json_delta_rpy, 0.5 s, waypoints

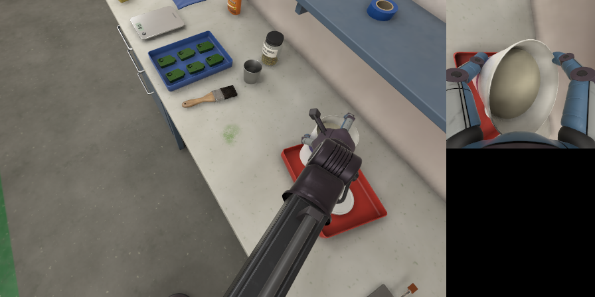R 424 -891 1063, 28 -68 -68, -66 -65 37, 111, tips 0 -67 147, 57 29 147, -54 28 147. Camera 321 -469 1607, 37 -23 -90, -49 -87 2

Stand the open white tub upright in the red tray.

{"arm": {"position": {"x": 0.0, "y": 0.0, "z": -35.0}, "rotation": {"roll": 0.3, "pitch": 0.0, "yaw": 0.0}, "grip": 0.68, "thumb": {"thumb_x": -2.0, "thumb_y": 36.6, "thumb_z": -1.8}, "index": {"index_x": -31.0, "index_y": -19.0, "index_z": -2.0}, "middle": {"middle_x": 47.0, "middle_y": -30.1, "middle_z": -15.0}}}
